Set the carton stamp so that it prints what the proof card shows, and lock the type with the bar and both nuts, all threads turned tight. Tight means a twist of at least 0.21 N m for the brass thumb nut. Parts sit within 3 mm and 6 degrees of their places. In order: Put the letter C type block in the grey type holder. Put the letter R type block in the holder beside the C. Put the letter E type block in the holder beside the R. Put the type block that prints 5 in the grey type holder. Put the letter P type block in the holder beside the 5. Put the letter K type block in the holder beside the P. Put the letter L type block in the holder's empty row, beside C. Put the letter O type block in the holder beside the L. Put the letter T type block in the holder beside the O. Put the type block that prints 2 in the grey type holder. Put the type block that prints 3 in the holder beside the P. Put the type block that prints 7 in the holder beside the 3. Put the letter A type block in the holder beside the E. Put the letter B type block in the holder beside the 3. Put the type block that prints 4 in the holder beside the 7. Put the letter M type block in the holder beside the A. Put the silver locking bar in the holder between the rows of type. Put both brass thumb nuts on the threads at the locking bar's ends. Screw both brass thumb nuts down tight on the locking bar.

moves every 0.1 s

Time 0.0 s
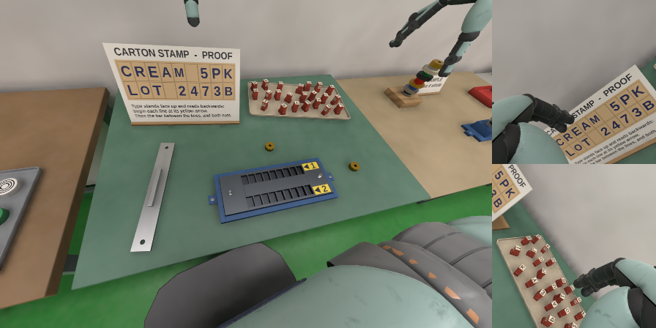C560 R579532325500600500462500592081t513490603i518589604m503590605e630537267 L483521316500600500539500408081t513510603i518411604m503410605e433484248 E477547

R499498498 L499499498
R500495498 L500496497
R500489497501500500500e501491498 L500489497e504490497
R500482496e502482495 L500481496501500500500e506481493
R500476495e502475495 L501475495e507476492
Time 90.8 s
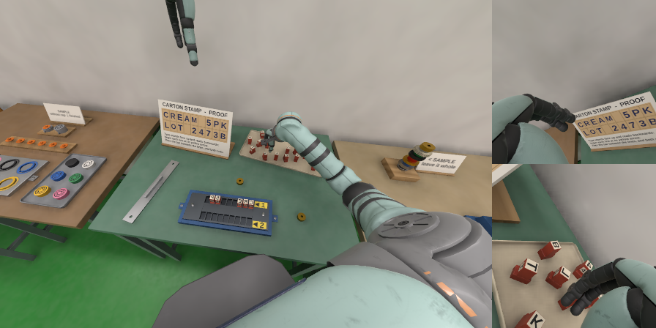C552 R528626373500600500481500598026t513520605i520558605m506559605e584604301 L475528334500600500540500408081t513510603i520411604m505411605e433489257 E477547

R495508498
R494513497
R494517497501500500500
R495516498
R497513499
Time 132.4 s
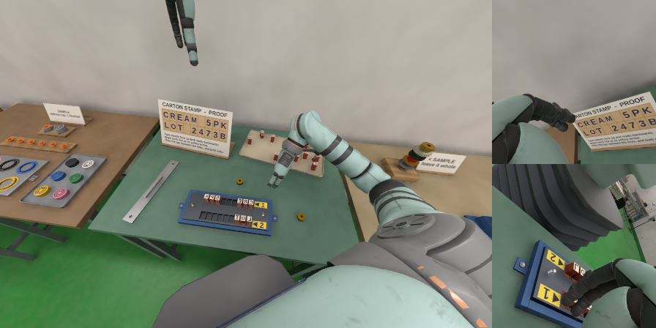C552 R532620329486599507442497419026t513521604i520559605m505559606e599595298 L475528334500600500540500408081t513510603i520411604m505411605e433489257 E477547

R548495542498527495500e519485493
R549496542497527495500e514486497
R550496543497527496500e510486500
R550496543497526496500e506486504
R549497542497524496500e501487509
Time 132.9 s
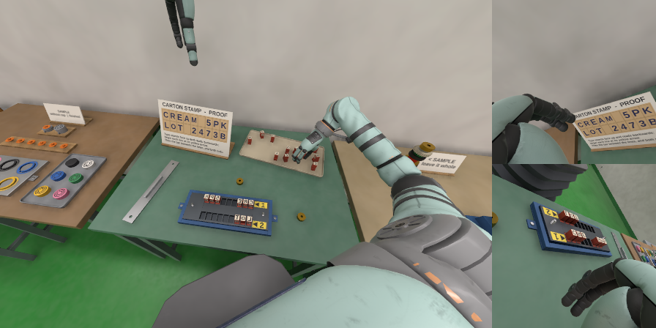C552 R559618353496600505410498457026t513521604i520559605m505559606e607587297 L475528334500600500540500408081t513510603i520411604m505411605e433489257 E477547

R548499541497523497500e495488514
R547502540497520497500e489489518
R543507536498516498500
R528517524499510498500
R513522511500505498500
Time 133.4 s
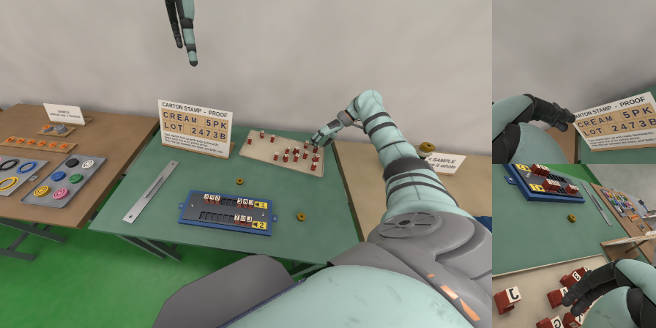C552 R582622372499600500401499488026t513521604i520559605m505559606e601582306 L475528334500600500540500408081t513510603i520411604m505411605e433489257 E477547

R505515502
hold
R499499498
hold
R499499498
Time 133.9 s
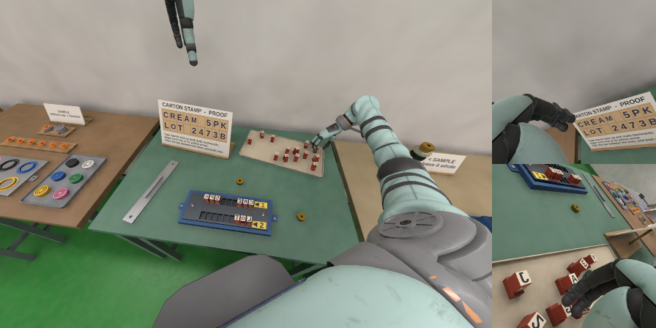C552 R583626374500600500401500490026t513521604i520559605m505559606e599583307 L475528334500600500540500408081t513510603i520411604m505411605e433489257 E477547

R499503497
R499508495
R500513493500501500500
R500516493
R499516494500501500500
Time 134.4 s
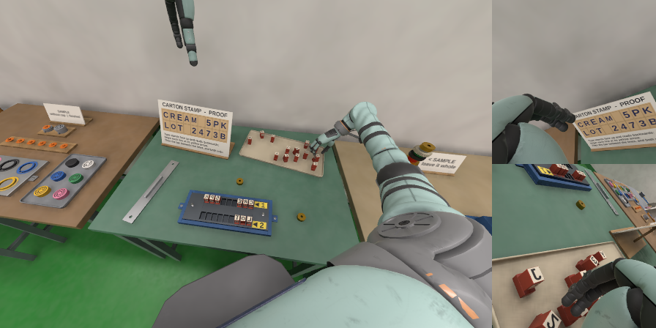C552 R583632372500600500400500491026t513521604i520559605m505559606e600586305 L475528334500600500540500408081t513510603i520411604m505411605e433489257 E477547

R499513496
R499507498
hold
hold
hold
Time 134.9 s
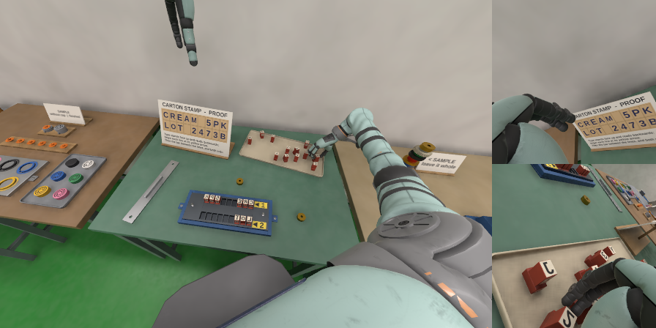C552 R583636371500600500400500491026t513521604i520559605m505559606e599588304 L475528334500600500540500408081t513510603i520411604m505411605e433489257 E477547

hold
hold
R500497498
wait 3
Rt500504500i500496500m500494499
hold
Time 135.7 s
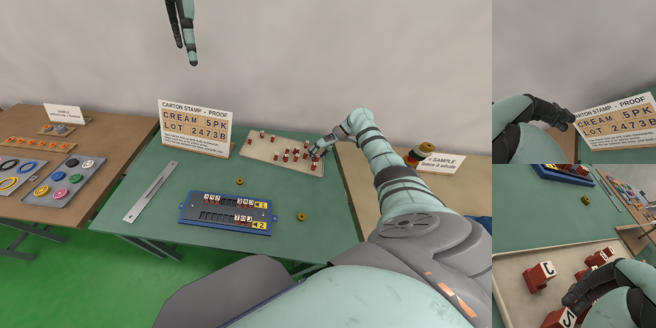C552 R583636371500600500400500491026t513521604i520559605m505559606e599588304 L475528334500600500540500408081t513510603i520411604m505411605e433489257 E477547

Rt500504500i500496500m500494499
Rt500504500i500496500m500495500
Ri500496500
Rt500498500i500496500m500501500
Rt500503499i500499500m500499499
